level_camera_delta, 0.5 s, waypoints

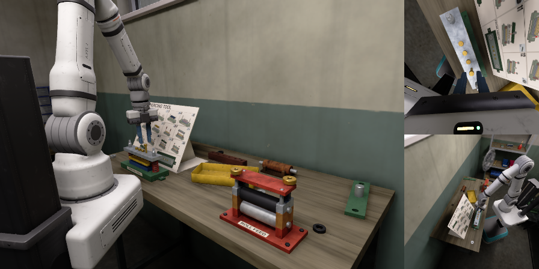R -240 258 958, 0 100 0, 88 0 48, 23. Base. Camera 402, -1 25 97, 100 5 0

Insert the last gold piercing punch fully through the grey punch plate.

R500501500500500500477 B500500500
